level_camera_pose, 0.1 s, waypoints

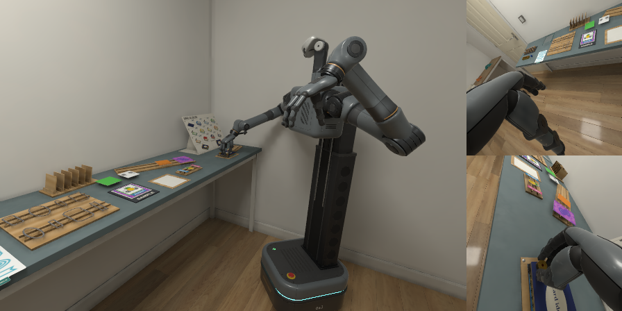R -31 423 1580, 0 100 -1, -89 0 -46, 11, tips 16 33 122, 25 62 125, 6 60 123, -13 40 64. L 214 82 691, 0 100 0, 97 0 25, 96, tips 17 13 122, 29 -106 123, 6 -107 125, -18 -107 121. Base. Camera 1257, 1 27 96, 100 -3 0
R492606645500600499411500454011t500500500i500500500m500500500r500500500 L554520423500600500597500525096t500500500i500500500m500500500r500500500 B500500500

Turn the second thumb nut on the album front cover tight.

R492606645500600499402500480000t505534484i498479492m500486493r500500497 L554521423
